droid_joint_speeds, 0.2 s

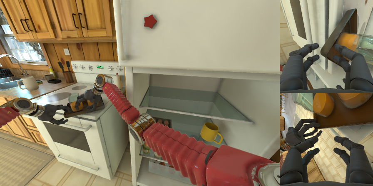R joints 72 -4 -14 56 -138 88 -57, 738 12 86, 31 60 -73, -3 -77 -64, 41, tips 18 -29 147, 18 29 146, -18 29 146, -18 -29 147. L joints 87 20 -77 41 -79 53 -35, 813 129 18, 47 -51 -72, 49 -52 70, 40, tips 19 28 146, 18 -28 147, -18 -28 147, -18 28 147. Torso joints 379. Camera 125 -46 421, 78 -46 -42, -50 -86 0

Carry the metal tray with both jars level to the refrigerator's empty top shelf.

[0.00, 0.00, 0.00, 0.00, 0.00, 0.00, 0.00, 0.67, 0.000, 0.000, 0.000, 0.000, 0.000, 0.000, 0.000, 0.000, 0.000, 0.000, 0.000, 0.000, 0.00, 0.00, 0.00, -0.01, 0.00, 0.00, 0.00, 0.68, 0.000, 0.000, 0.000, 0.000, 0.000, 0.000, 0.000, 0.000, 0.000, 0.000, 0.000, 0.000, 0.000]
